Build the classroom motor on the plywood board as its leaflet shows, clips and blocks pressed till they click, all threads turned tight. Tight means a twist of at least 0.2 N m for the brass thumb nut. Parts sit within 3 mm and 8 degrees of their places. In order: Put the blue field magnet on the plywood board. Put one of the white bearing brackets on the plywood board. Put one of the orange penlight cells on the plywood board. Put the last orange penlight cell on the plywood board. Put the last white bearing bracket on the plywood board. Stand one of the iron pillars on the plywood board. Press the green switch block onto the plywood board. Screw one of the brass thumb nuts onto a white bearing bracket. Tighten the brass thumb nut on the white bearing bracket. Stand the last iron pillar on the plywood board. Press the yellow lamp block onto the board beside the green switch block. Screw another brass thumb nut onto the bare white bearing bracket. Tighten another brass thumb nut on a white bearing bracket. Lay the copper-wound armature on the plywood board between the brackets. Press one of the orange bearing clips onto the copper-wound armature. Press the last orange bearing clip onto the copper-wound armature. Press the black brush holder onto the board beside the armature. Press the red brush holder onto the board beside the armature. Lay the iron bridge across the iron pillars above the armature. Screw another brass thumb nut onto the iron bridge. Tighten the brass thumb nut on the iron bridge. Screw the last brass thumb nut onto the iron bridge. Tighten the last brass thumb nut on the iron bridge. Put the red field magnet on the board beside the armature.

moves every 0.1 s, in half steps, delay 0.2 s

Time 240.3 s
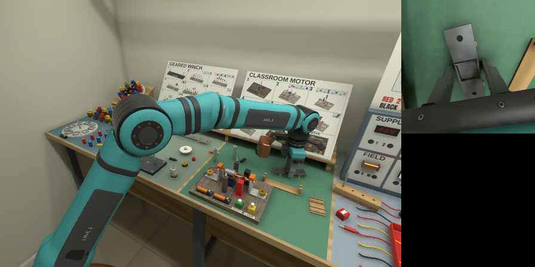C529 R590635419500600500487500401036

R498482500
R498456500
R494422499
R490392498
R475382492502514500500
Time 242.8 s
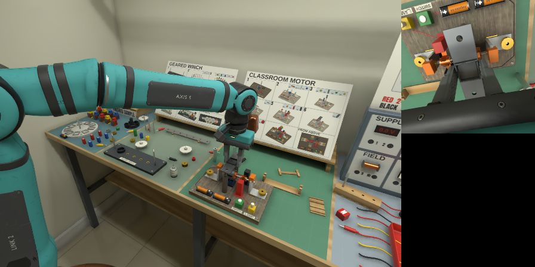C529 R529610399500600500414500550035

hold
R498500500
R498504500
R498510500
R498516500
R498520500
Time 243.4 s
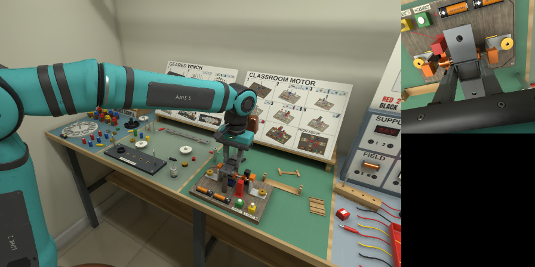C529 R529611399500600500414500551035

R498522500
R499518498
R499514498
hold
R498502500
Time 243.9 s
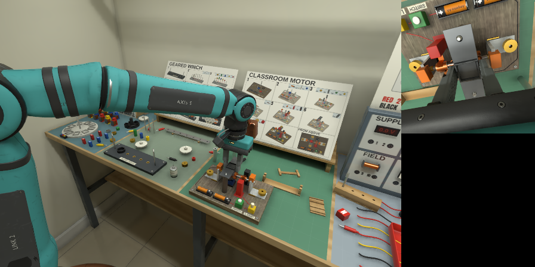C529 R529615399500600500414500551035

hold
hold
R498500500500500500510
R498500500500500500508
hold
R497498497
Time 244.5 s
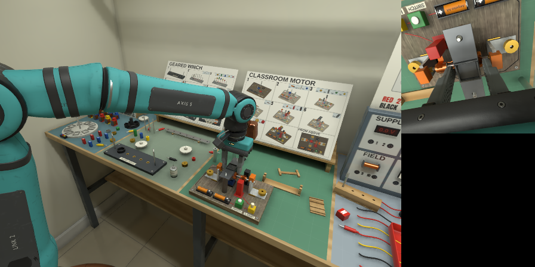C529 R529616399500600500414500551045

R497482497
R497454497
R481436510500496498500
R451436531500488498500
R418454554500480500500
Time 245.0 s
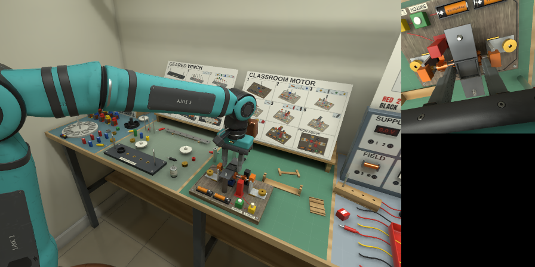C529 R529614399500600500414500551043

R396474571500474500500
R383490578500470500500
R379496581502468500500
R377498580502468500500
R377500580501468502500
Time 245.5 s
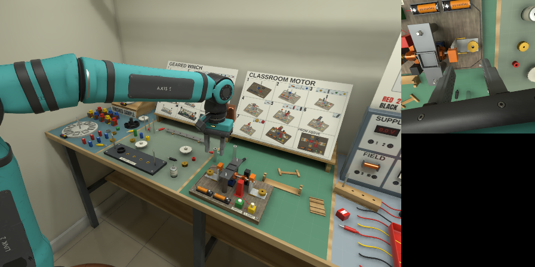C529 R512606412501600500407501537043

R376500582500468502500
R376500582500468502500
R376500582502468500500
R378500583502468500500
R376500582502468500500
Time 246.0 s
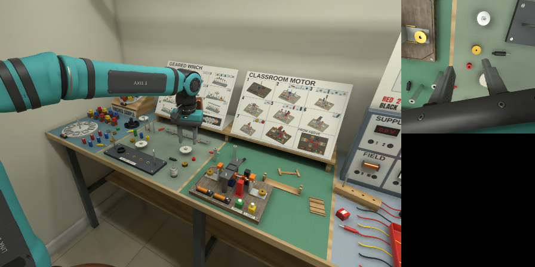C529 R489606427501600499401501517043

R376500582501468502500
R377500580501468502500
R377500580501466502500
R379500581501466502500
R378500583501468502500
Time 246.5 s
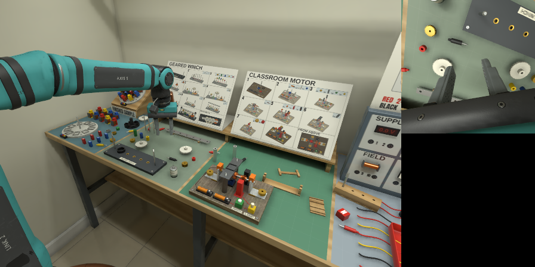C529 R462606446501600500400501492043

R378500583501468502500
R378500583500468500500
R378508583500468500500
R381522581502468500500
R393542572501470502500
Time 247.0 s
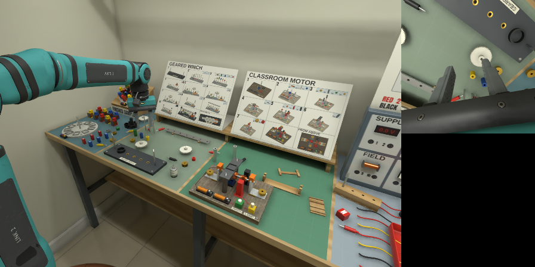C529 R440607461501600500404500471043

R413562559501474502500
R438574540500482502500
R463576524
R483558510
R493534502
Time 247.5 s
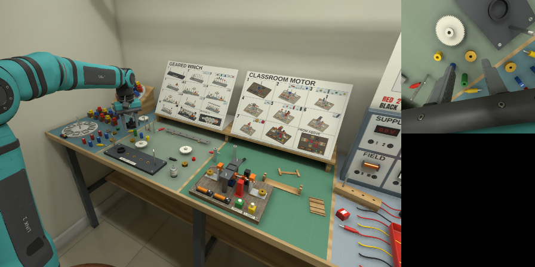C529 R419617476501600500412500452043

hold
R499502498502500500500
hold
R500498498
hold
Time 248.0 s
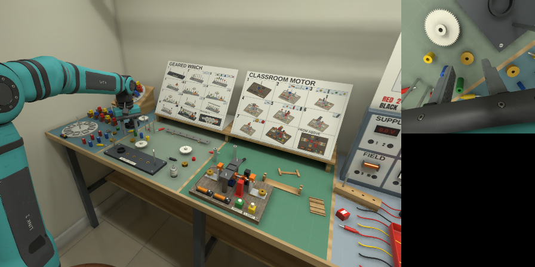C529 R418623477500600500413500451043

hold
R502498499
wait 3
R500518500500500500496
R502540500
R502552500
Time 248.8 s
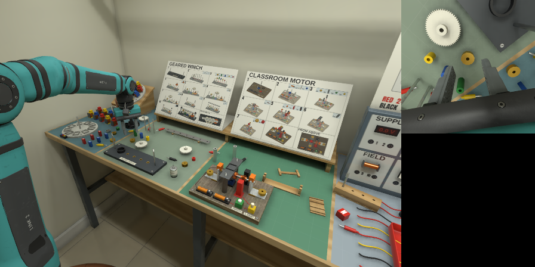C529 R418624477500600500413500451043

R502550500
R500540498
R500532498
R499520498
hold
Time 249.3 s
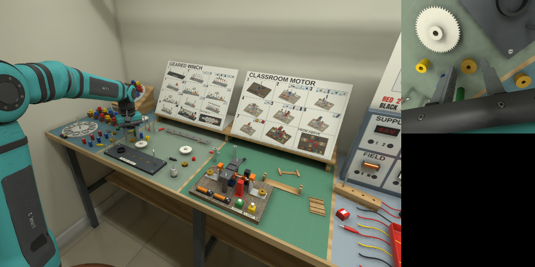C529 R418633477500600500413500451039

hold
hold
R500498498500500500461
hold
hold
hold
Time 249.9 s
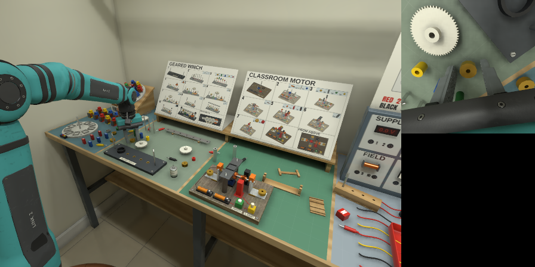C529 R418635477500600500413500451036

R500492498
R500468498
R500436498
R506400493
R516382485500496500500
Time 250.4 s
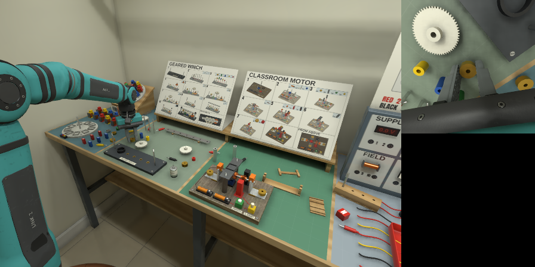C529 R418633477500600500413500451025

R542386465500486500500
R569406441500476500500
R592440420500468500500
R605466411500466500500
R610484406500464500500
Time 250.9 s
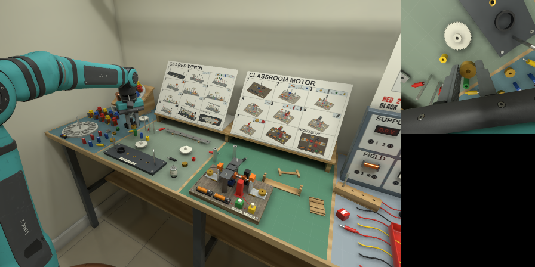C529 R424614473500600500416500446025

R613492405498464500500
R615494403499462498500
R616496401499462498500
R616498401499462498500
R613496403499464498500
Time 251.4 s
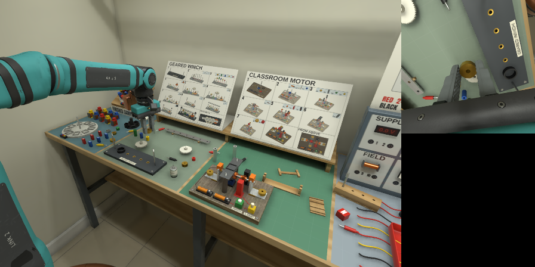C529 R446609454499600501433500426025

R613496403499464498500
R613496403499464498500
R615496403499462498500
R613496403498462500500
R613496403498464500500
